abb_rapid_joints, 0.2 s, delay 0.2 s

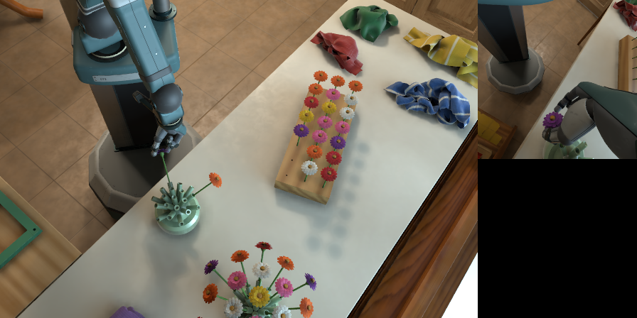R joints -25 18 128 36 -98, 396 118 134, 30 -52 -80, -45 67 -60, 24, tips 15 19 124, 15 73 126, 7 44 66. Torso joints 618. Base. Camera 1047 192 1177, -49 11 -87, 18 98 3
MoveAbsJ [-25.0,18.4,127.5,35.7,-97.5], vmax, fine, tool0;
g_MoveTo 24.3;
Set_thumb [14.7,18.9,124.4];
Set_index [15.0,72.5,125.5];
Set_middle [6.6,43.9,66.5];
Set_torso [617.9];
Set_base [0.0,0.0,0.0];

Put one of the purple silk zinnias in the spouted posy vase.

MoveAbsJ [-25.3,16.9,128.9,35.8,-97.4], vmax, fine, tool0;
g_MoveTo 40.1;
Set_thumb [14.7,8.3,124.4];
Set_index [15.0,84.7,125.5];
Set_middle [6.6,43.0,71.2];
